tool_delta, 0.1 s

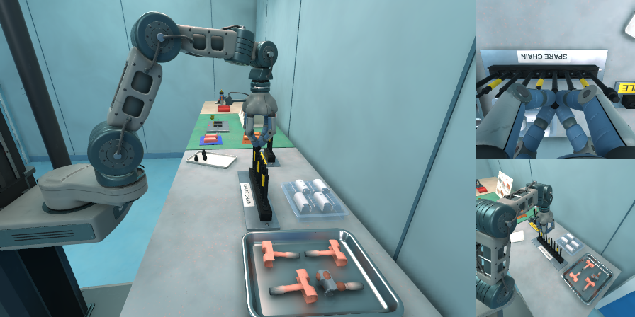R 67 245 707, 0 100 0, 66 0 75, 6, tips 0 -13 156, 11 0 157, 0 12 156, -13 0 156. Base. Camera 435, 0 40 92, 100 0 0

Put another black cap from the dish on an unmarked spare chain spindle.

R500500506500500500494t500510495i483500490m500483490r516500491 B500500500
